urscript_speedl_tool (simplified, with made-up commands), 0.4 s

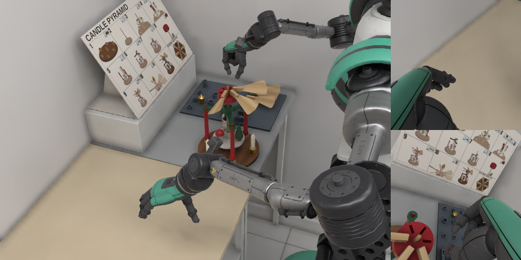R 76 794 1276, -6 100 0, -70 -4 71, 8, tips 15 30 124, 16 64 125, 6 43 73, -10 40 65, -21 39 58. L -102 848 754, 1 100 0, 94 -1 -35, 96, tips 15 12 123, 21 -106 124, 4 -106 125, -13 -107 122, -28 -104 102. Base. Camera 1075, -3 62 78, 100 6 0

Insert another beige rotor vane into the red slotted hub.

right: speedl(in_tool([-0.231, 0.102, 0.078, 0.00, -0.09, 0.99]), a=5)
right: rq_move(233)
right: set_thumb([0.000, 0.000, 0.000])
right: set_index([0.000, 0.000, 0.000])
right: set_middle([0.001, 0.000, 0.005])
right: set_ring([0.000, 0.000, 0.000])
right: set_little([0.000, 0.000, 0.000])
left: speedl(in_tool([0.000, 0.000, 0.000, 0.00, 0.00, 0.00]), a=5)
left: rq_move(0)
left: set_thumb([0.000, 0.000, 0.000])
left: set_index([0.000, 0.000, 0.000])
left: set_middle([0.000, 0.000, 0.000])
left: set_ring([0.000, 0.000, 0.000])
left: set_little([0.000, 0.000, 0.000])
set_base([0.000, 0.000, 0.000])
